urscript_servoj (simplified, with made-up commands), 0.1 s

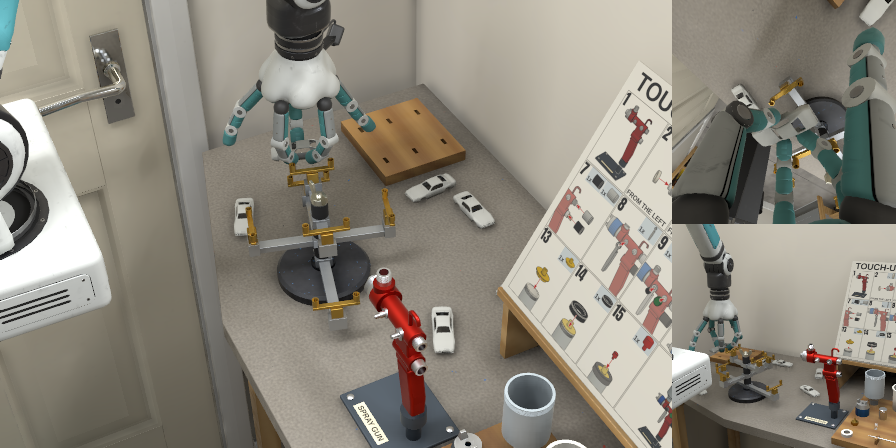R joints -15 21 121 3 41 118, 472 119 135, -6 2 -100, -27 -96 0, 26, tips 0 -20 147, 98 -32 141, 13 19 146, -12 17 147, -89 -29 145. Torso joints 759. Base. Camera 68 -989 1030, 28 70 -66, 91 -41 -4
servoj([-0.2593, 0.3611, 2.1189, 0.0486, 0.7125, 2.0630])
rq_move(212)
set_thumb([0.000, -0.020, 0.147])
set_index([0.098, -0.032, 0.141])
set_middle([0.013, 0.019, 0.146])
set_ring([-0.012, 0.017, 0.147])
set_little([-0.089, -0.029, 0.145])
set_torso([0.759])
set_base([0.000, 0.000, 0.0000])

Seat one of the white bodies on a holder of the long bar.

servoj([-0.2801, 0.3904, 2.0905, 0.0080, 0.7240, 2.0900])
rq_move(236)
set_thumb([0.000, -0.010, 0.142])
set_index([0.100, -0.032, 0.139])
set_middle([0.014, 0.014, 0.144])
set_ring([-0.011, 0.006, 0.142])
set_little([-0.089, -0.029, 0.146])
